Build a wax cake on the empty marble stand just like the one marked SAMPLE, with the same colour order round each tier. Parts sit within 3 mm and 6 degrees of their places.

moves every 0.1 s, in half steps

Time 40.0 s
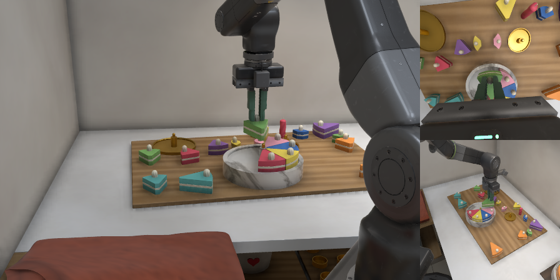C520 R527589522501600500599500516013e541476448

R499542496
R503532493
R503522493
R501516494
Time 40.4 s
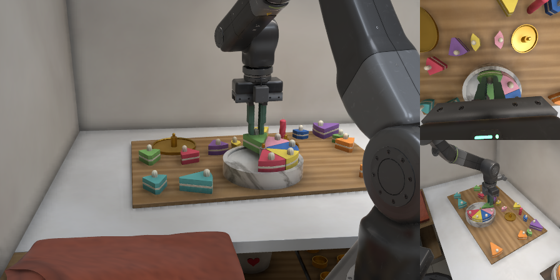C520 R527597522500600500599500517013e540479451

R501512496
hold
R501500498
hold
hold
R500498498
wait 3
R501498498500500500513
hold
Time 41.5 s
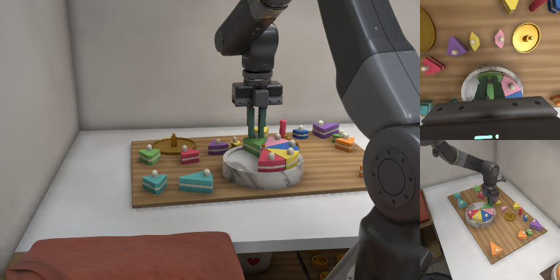C520 R527598521500600500599500517013e539480452

hold
hold
hold
hold
hold
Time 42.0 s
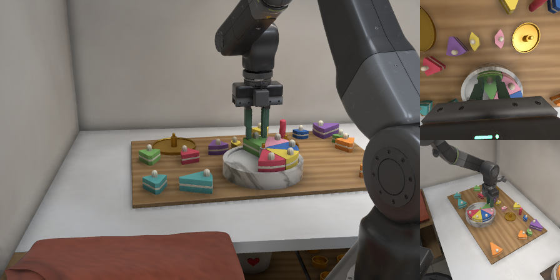C520 R527598521500600500599500517026e539480452

hold
R500492498
R501476498
R509460494500506502500
R524450490500516502500
